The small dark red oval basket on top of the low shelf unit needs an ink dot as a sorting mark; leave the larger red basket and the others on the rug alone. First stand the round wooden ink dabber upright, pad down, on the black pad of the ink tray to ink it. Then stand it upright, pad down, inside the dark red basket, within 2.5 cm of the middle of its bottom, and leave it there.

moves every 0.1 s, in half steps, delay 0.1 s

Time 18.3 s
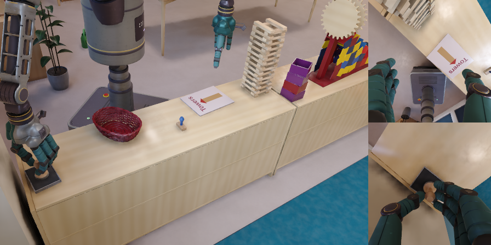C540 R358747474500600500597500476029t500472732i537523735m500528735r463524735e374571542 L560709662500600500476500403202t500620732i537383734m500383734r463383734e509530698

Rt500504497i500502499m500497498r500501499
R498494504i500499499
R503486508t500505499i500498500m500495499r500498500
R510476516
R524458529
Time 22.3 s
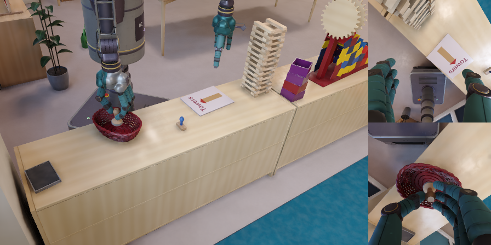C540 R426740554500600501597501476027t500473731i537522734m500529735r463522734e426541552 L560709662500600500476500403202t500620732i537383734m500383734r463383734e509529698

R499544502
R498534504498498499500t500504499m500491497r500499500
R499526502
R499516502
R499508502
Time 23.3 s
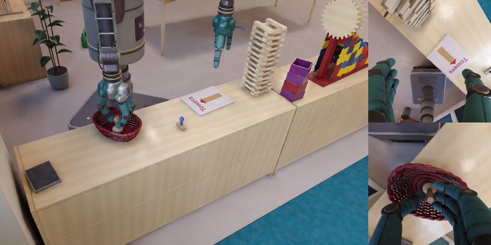C540 R427750554500600500597500477026t500473732i537522734m500527734r463521734e426552548 L560709662500600500476500403202t500620732i537383734m500383734r463383734e509530698

Ri500501500m500501500r500501500
Rt500498500i500502500m500502500r500502500
Rt500498500i500503500m500503500r500503500
Rt500497500i500504500m500503500r500504500
Rt500492500i500510501m500508500r500511501
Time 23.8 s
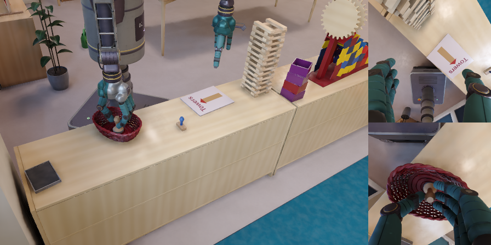C540 R427750554500600500597500477032t500470732i537525734m500530734r463524734e426552548 L560709662500600500476500403202t500620732i537383734m500383734r463383734e509530698

Rt500492500i500510501r500511501
Rm500504500
Ri500504500r500504500
hold
Rt500499500
R498492504t500495500i500505500m500504500r500505500
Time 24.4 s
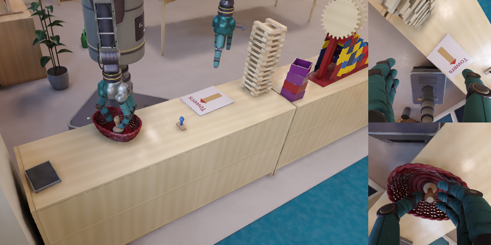C540 R427750554500600500597500477046t500462732i537535735m500536734r463535735e426552548 L560709662500600500476500403202t500620732i537383734m500383734r463383734e509530698

R498482504t500489500i500511500m500510500r500511500
R497464501t500485500i500516500m500515500r500516500
R497442501t500486500i500513500m500513500r500513500
R499422502i500508500r500508500
R500406504
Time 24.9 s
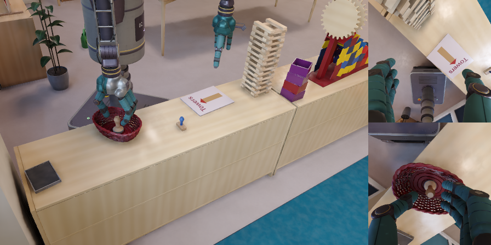C540 R426740554500600500597500477077t500446732i537552735m500551735r463551735e425541552 L560709662500600500476500403202t500620732i537383734m500383734r463383734e509530698

R499400502500502500500t500498500
R499402502
R499416502
R499432502
R499450502
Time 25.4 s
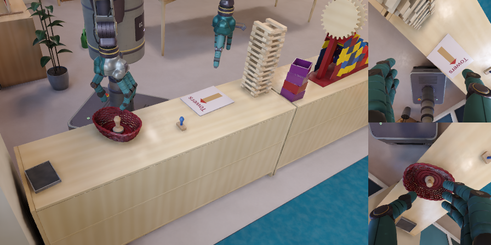C540 R426717554501600499597499476079t500445732i537552735m500552735r463552735e422519565 L560709662500600500476500403202t500620732i537383734m500383734r463383734e509530698

R498466504
R499480502
R499490502
hold
hold
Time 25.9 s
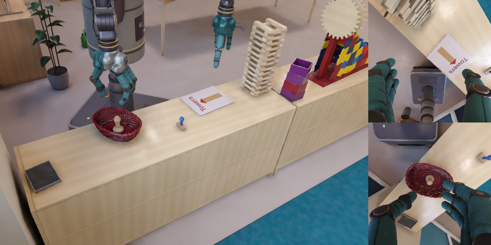C540 R426713554500600500597500476079t500445732i537552735m500552735r463552735e422515568 L560709662500600500476500403202t500620732i537383734m500383734r463383734e509530698

hold
hold
hold
hold
hold
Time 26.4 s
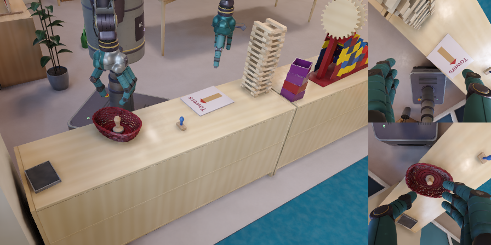C540 R426713554500600500597500476079t500445732i537552735m500552735r463552735e422515568 L560709662500600500476500403202t500620732i537383734m500383734r463383734e509530698

hold
hold
hold
hold
hold
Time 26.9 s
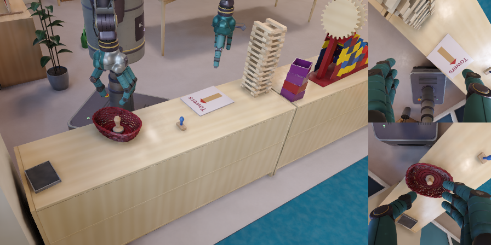C540 R426713554500600500597500476079t500445732i537552735m500552735r463552735e422515568 L560709662500600500476500403202t500620732i537383734m500383734r463383734e509530698

done
